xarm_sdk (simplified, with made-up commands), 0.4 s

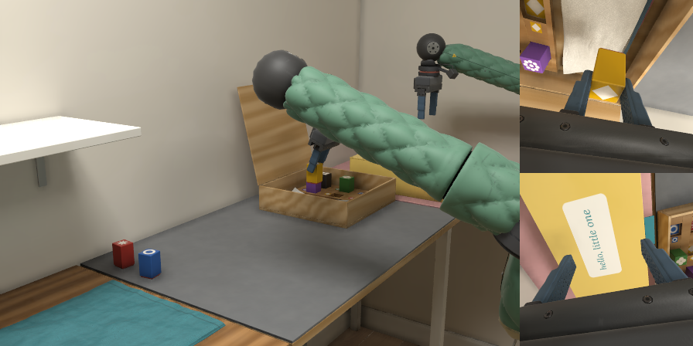R 606 -569 263, 0 0 -100, 0 100 0, 84. L 782 -177 142, 37 2 -93, -4 100 0, 35. Base. Camera -121 1277 564, 59 -77 -25, -80 -60 -1
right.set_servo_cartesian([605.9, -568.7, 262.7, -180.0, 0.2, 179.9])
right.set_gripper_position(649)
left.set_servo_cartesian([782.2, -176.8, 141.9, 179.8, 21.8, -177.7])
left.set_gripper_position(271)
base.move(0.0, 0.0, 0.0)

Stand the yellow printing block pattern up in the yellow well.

right.set_servo_cartesian([605.8, -568.6, 262.7, -180.0, 0.2, 179.9])
left.set_servo_cartesian([784.2, -261.6, 133.8, 180.2, 21.7, -179.0])
left.set_gripper_position(209)
